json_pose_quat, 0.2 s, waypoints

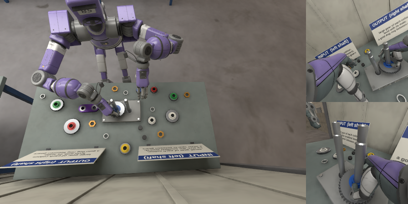R 567 34 59, -11 47 -87, 97 24 0, 17, tips 19 23 109, 23 65 108, 6 45 62, -10 43 56. L 513 189 205, -2 -8 -100, -100 7 1, 96, tips 15 12 123, 21 -106 124, 4 -106 125, -13 -107 122. Base. Camera 874 152 944, -33 12 -93, 19 98 6
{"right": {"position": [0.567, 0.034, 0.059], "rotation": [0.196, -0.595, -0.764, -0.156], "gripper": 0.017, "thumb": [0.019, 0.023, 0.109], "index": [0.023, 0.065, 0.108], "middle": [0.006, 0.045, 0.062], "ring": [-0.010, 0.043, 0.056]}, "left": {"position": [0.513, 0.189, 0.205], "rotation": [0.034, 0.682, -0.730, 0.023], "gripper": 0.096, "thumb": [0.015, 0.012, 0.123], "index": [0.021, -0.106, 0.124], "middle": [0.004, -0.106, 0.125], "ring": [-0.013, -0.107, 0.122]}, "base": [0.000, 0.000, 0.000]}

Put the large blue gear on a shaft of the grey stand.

{"right": {"position": [0.568, 0.036, 0.039], "rotation": [0.197, -0.594, -0.764, -0.155], "gripper": 0.002, "thumb": [0.023, 0.047, 0.097], "index": [0.022, 0.046, 0.096], "middle": [0.006, 0.045, 0.063]}, "left": {"position": [0.514, 0.190, 0.205], "rotation": [0.035, 0.682, -0.730, 0.023]}}
